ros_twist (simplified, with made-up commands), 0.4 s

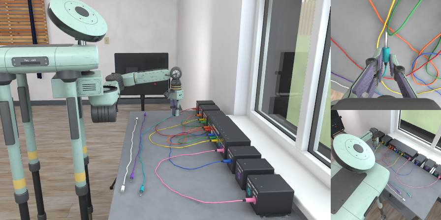R 655 280 103, 0 0 -100, 38 -93 0, 13. Base. Camera 203 -1256 597, 23 93 -29, 97 -24 0

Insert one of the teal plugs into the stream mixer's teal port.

twist: {linear: {x: 0.045, y: -0.207, z: 0.001}, angular: {x: 0.01, y: 0.00, z: -0.49}}
gripper: {position: 0.000}
cmd_vel: {linear: {x: 0.000, y: 0.000}, angular: {z: 0.000}}
